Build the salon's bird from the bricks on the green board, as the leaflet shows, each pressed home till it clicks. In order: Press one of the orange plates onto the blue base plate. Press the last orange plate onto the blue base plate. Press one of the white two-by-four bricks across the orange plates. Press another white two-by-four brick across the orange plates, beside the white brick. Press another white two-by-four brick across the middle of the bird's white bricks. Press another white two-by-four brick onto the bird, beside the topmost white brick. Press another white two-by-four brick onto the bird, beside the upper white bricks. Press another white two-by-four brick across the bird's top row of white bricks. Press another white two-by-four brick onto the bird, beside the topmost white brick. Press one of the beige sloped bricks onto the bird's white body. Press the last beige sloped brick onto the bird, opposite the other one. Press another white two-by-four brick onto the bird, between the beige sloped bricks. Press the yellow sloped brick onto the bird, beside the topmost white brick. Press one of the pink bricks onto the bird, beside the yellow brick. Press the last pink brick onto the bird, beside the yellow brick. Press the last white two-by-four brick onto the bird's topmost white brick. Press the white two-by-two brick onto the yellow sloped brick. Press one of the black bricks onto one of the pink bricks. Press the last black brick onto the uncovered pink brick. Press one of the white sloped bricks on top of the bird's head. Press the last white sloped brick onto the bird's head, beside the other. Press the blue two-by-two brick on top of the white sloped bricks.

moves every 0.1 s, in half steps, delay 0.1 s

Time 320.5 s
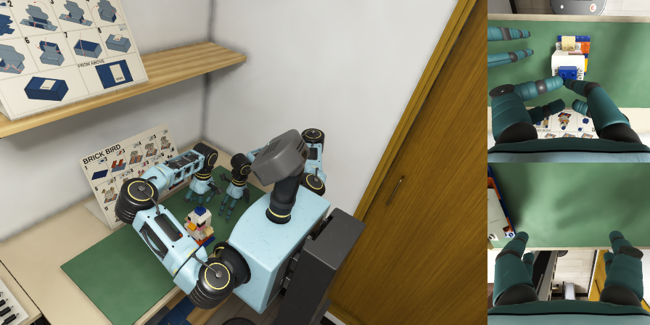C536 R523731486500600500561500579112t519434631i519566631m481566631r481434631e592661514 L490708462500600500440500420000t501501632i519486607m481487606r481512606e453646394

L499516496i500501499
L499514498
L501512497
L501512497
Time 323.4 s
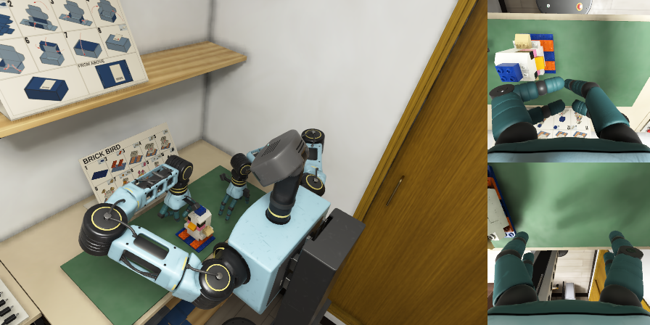C536 R523731486500600500561500579112t519434631i519566631m481566631r481434631e593661514 L470706436500600501440501420000t501500632i519487606m481487605r481512606e441645365

L467500454
L478500472
L488500485
hold
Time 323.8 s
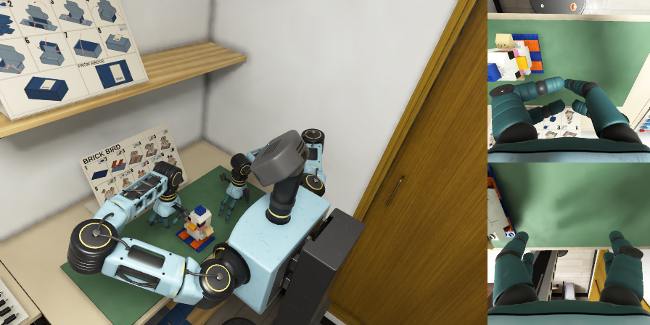C536 R523731486500600500561500579112t519434631i519566631m481566631r481434631e593661514 L465706430500600501440500420000t501500632i519487606m481487605r481512606e440647358

hold
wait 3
Lt501503501i500498503m500498503r500502503
Lt505519505i500488515m500488515r500512515
Lt511542506i500469525m500468525r500532525
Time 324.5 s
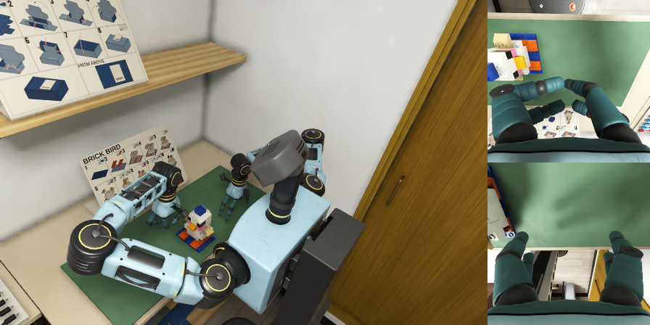C536 R523731486500600500561500579112t519434631i519566631m481566631r481434631e593661514 L465706430500600500440500420000t502502633i519486608m481486607r481513607e440647358

Lt514554500i500457522m500457522r500544522
Lt510543495i500463512m500463512r500538512
Lt505527493
Lt504512495i500486499m500486499r500513499
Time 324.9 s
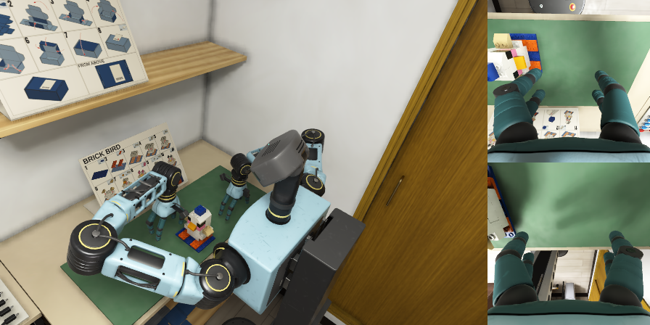C536 R523731486500600500561500579112t519434631i519566631m481566631r481434631e593661514 L465706430500600500440500420098t516558635i519444633m481444632r481557633e440647358

hold
Lr500504499
hold
hold
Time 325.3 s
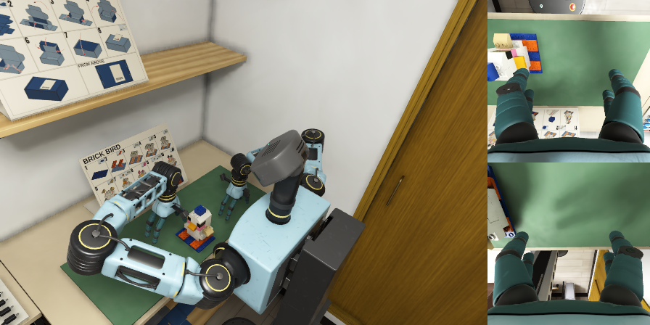C536 R523731486500600500561500579112t519434631i519566631m481566631r481434631e593661514 L465706430500600500440500420112t519566631i519434632m481434631r481565631e440647358

hold
hold
hold
hold
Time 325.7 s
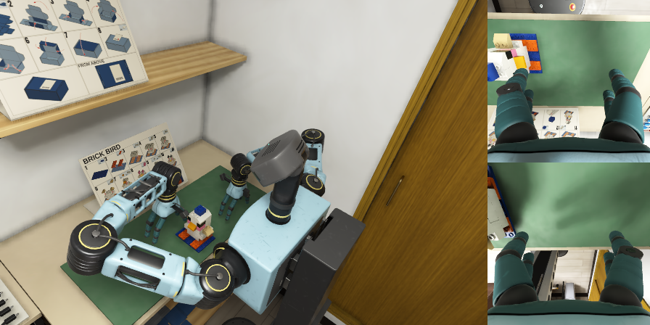C536 R523731486500600500561500579112t519434631i519566631m481566631r481434631e593661514 L465706430500600500440500420112t519566631i519434631m481434631r481566631e440647358

hold
hold
hold
hold
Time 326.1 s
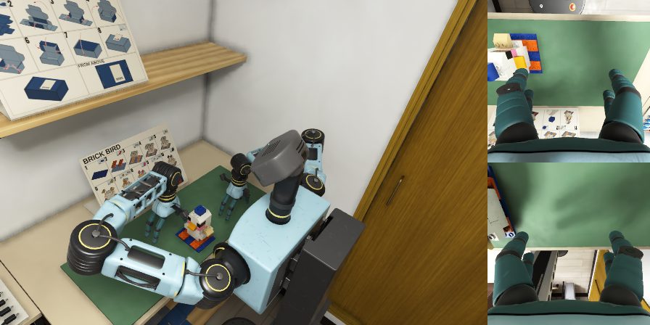C536 R523731486500600500561500579112t519434631i519566631m481566631r481434631e593661514 L465706430500600500440500420112t519566631i519434631m481434631r481566631e440647358

done
